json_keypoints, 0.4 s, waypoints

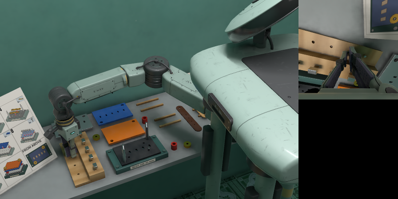R 490 538 813, 0 0 -100, 92 38 0, 5. Base. Camera -632 519 1774, 80 -21 -57, -29 -96 -5
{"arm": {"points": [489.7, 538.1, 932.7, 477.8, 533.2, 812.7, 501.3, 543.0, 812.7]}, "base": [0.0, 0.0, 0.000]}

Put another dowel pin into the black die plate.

{"arm": {"points": [481.6, 520.4, 1018.8, 472.2, 516.5, 898.8, 490.7, 524.2, 898.8]}, "base": [0.0, -0.1, 0.000]}
